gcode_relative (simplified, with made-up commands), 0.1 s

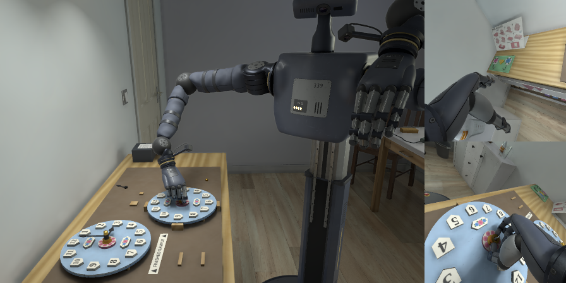R 365 -367 49, -7 3 -100, 39 92 0, 9, tips 18 30 107, 18 64 108, 6 45 63, -10 42 56, -22 42 51. L 476 268 456, 0 0 -100, -100 0 0, 96, tips 15 12 123, 21 -106 124, 4 -106 125, -12 -107 122, -28 -104 102. Base. Camera 1042 403 607, -71 -64 -30, -66 75 -2

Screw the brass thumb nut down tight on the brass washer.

T1 G91 G1 X0.0 Y0.6 Z-0.1 A0.0 B0.0 C2.0 S13.4
T1 M100 (thumb) -0.2 -1.8 0.3
T1 M100 (index) -0.1 1.5 0.2
